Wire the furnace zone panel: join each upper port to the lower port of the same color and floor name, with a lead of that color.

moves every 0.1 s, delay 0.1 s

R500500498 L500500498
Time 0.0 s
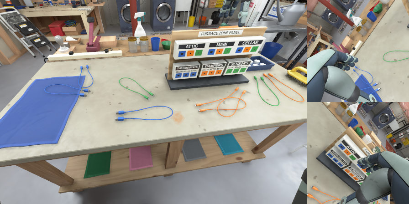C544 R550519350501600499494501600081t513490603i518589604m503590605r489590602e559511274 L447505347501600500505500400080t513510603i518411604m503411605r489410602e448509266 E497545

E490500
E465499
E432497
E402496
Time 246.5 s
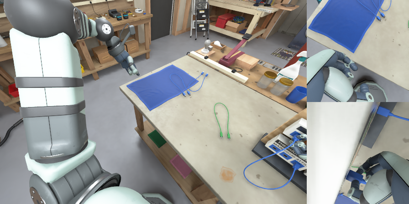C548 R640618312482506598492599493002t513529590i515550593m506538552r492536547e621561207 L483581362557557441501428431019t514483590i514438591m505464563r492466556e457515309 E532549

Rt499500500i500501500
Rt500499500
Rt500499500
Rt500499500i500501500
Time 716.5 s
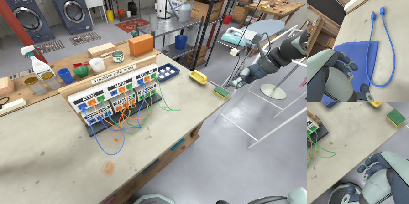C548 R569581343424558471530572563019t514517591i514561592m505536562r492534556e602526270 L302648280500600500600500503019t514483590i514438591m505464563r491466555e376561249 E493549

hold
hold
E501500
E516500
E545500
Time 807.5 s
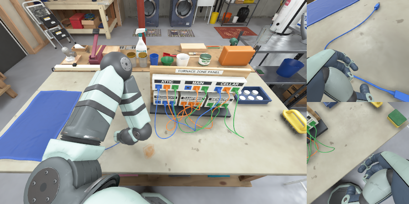C548 R623581278421558523562572531020t514517590i514562592m505537562r492534556e611535201 L463655330521587545597478496020t514483590i514439591m505463563r492466556e470554332 E531549

L507499505505517502500e526507493
L506499505505517503500e529507491
L506499504504517503500e531508487
L506499504504518503500e532509485
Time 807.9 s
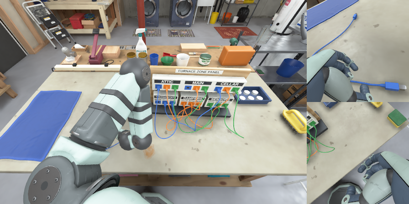C548 R623581278421558523562572531020t514517590i514562592m505537562r492534556e610536201 L466655333530585544593483469020t514483590i514439591m505463563r492466556e485556328 E531549

L506499505505518503500e531513485
L507499505505517502500e527517485
L506499505505517502500e529517483
L506499505505517503500
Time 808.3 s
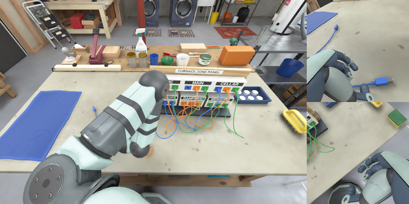C548 R623581278421557523562572531020t514517590i514562592m505537562r492534556e610536201 L470654335538583541582490444020t514483590i514439591m505463563r492466556e498562322 E531549

L506500505505517503500
L505503504504515502500
L504507503503513501500
L503512502503510501500
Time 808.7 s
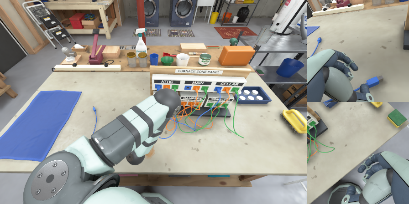C548 R622581278421557523562572531020t514517590i514562592m505537562r492534556e610536201 L473655337544582536566498425020t514483590i514439591m505463563r492466556e508573315 E531549

L501514501502506501500e506525490
L500512500e505513491
L499509499e503507493
Le502502496
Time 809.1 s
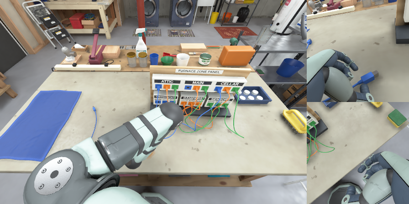C548 R623581278421558523562572531020t514517590i514562592m505537562r492534556e610535201 L474660338546582534560500420020t514483590i514439591m505463563r492466556e511584310 E531549

L498501499
hold
hold
hold
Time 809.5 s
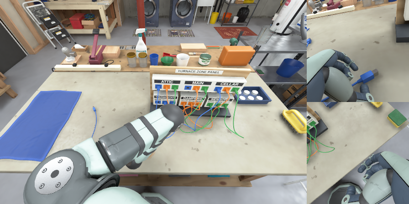C548 R622581278421557523562572531020t514517590i514562592m505537562r492534556e610536201 L474661338545582534560500420020t514483590i514439591m505463563r492466556e511585309 E531549

hold
L497500498
hold
hold
hold
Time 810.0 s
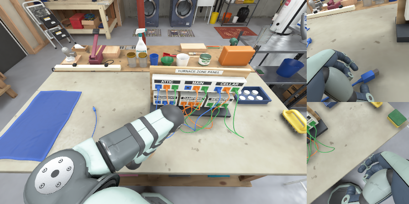C548 R622581278421557523562572531020t514517590i514562592m505537562r492534556e610536201 L474661338545582534560500420020t514483590i514439591m505463563r492466556e511586309 E531549

L498500500t500497500i500502500
L498501500t500498500m500500499
L498502501t500500501i500501500m500500499
L498503502t500500501i500501500
L499504502t500496499i500505498m500500499r500500499
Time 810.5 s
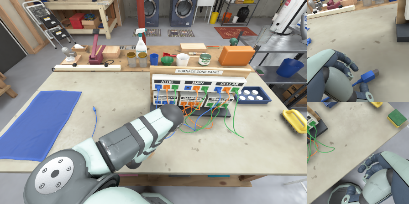C548 R622581278421557523562572531020t514517590i514562592m505537562r492534556e610536201 L474662338545582534560500420017t514482590i514440591m505463562r492466556e511585310 E531549

L499504502500499500500t500499500i500501500m500500501r500501500
L498504502m500500501r500501500
L498504502500499499500t500501500r500500501e492495510
L498504502r500499500e489495513
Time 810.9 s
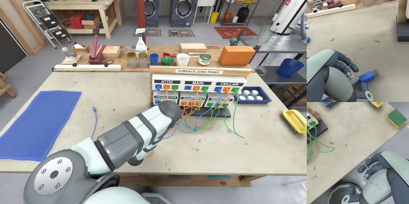C548 R622581278421557523562572531020t514517590i514562592m505537562r492534556e610536201 L474664340545582535561500421015t514480590i514442591m505463562r492467555e509584312 E531549

L498504503i500499500e490495511
L498504502500499500500e491496508
L498504500
L498505499
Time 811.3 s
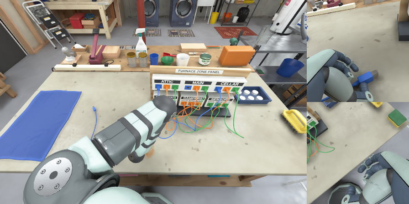C548 R623581278421558523562572531020t514517590i514562592m505537562r492534556e610535201 L474665341545582535562500421016t514481590i514441591m505463562r492466555e505582316 E531549

L498505499
L499504499
L499504499
hold
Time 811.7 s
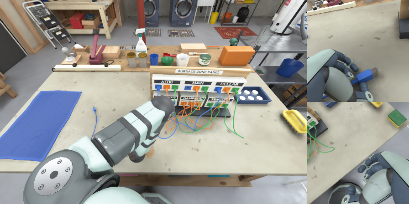C548 R623581278421557523562572531020t514517590i514562592m505537562r492534556e610536201 L474668342545582536562500422016t514481590i514441591m505463562r492466555e504583317 E531549

hold
Lt500499500i500502500
Lt501495500i501505500
L498500499
